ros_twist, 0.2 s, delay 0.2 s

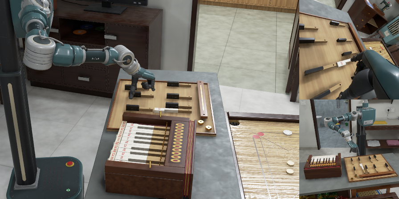R 489 -323 131, 2 -2 -100, 86 51 1, 71, tips 15 -11 123, 15 105 124, 6 43 74, -10 41 66, -21 39 60. Base. Camera 310 -1855 960, 12 86 -49, 99 -12 2

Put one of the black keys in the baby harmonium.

twist: {linear: {x: -0.027, y: 0.054, z: 0.003}, angular: {x: 0.03, y: -0.05, z: -0.62}}
gripper: {position: 0.053}
thumb: {thumb_x: 0.000, thumb_y: -0.018, thumb_z: 0.007}
index: {index_x: -0.003, index_y: -0.007, index_z: 0.009}
middle: {middle_x: 0.000, middle_y: 0.000, middle_z: 0.000}
ring: {ring_x: 0.000, ring_y: -0.001, ring_z: -0.005}
little: {little_x: 0.000, little_y: 0.000, little_z: 0.000}
cmd_vel: {linear: {x: 0.000, y: 0.000}, angular: {z: 0.00}}
